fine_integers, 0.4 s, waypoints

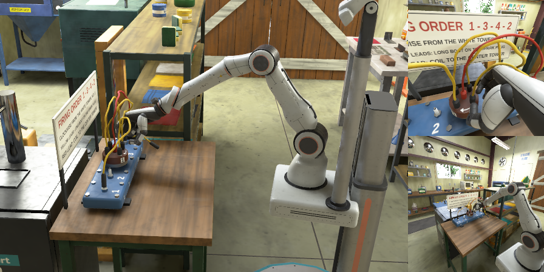R 819 25 153, 27 52 -81, 93 -37 7, 16, tips 25 40 155, 25 93 157, 9 61 101, -14 57 87, -31 57 80. Base. Camera 121 1640 1007, 20 -88 -43, -97 -23 2
81930,2459,15264,-22551,-15673,-7798,1611,2503,3969,15464,2492,9331,15665,922,6089,10105,-1403,5722,8722,-3126,5659,7993,0,0,0

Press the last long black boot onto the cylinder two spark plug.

69144,-3854,17903,-23929,-15633,-4238,1546,2478,4000,15468,2484,9377,15628,923,6213,10463,-1400,5721,9362,-3021,5563,8437,3,-2,0
